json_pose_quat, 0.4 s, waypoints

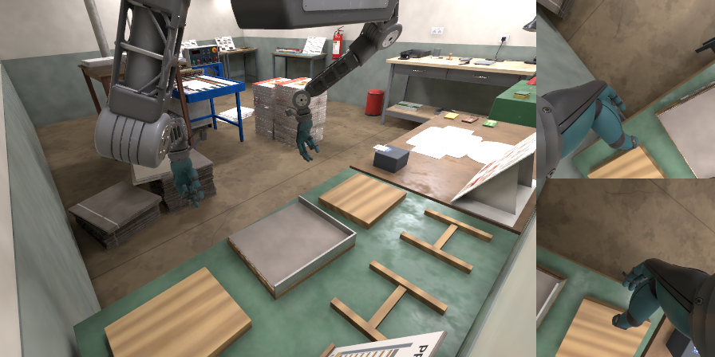R 225 -276 976, -77 4 -64, 63 -14 -76, 60, tips 15 9 124, 23 84 125, 6 85 126, -10 40 66. L 255 219 977, -76 6 -64, -65 -2 76, 40, tips 15 -9 124, 15 -85 125, 6 -44 74, -10 -40 66. Base. Camera -438 484 1465, 67 -53 -51, -64 -77 -4
{"right": {"position": [0.225, -0.276, 0.976], "rotation": [0.290, -0.689, -0.589, 0.307], "gripper": 0.060, "thumb": [0.015, 0.009, 0.124], "index": [0.023, 0.084, 0.125], "middle": [0.006, 0.085, 0.126], "ring": [-0.010, 0.040, 0.066]}, "left": {"position": [0.255, 0.219, 0.977], "rotation": [0.275, 0.640, -0.642, -0.321], "gripper": 0.040, "thumb": [0.015, -0.009, 0.124], "index": [0.015, -0.085, 0.125], "middle": [0.006, -0.044, 0.074], "ring": [-0.010, -0.040, 0.066]}, "base": [0.000, 0.000, 0.000]}

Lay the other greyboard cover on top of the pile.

{"done": true}
